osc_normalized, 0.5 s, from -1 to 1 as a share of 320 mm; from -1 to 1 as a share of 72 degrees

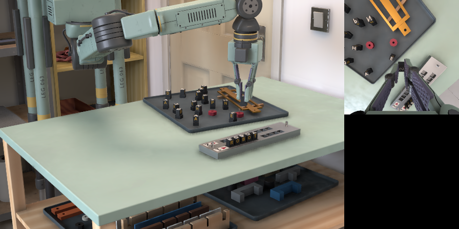R 677 315 96, -2 0 -100, 71 71 -1, 12. Base. Camera 2009 -460 534, -88 37 -31, 39 92 -2

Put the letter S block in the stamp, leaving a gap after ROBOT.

[0.358, -0.050, -0.031, -0.003, -0.004, -0.374, 0.86, 0.000, 0.000, 0.000]
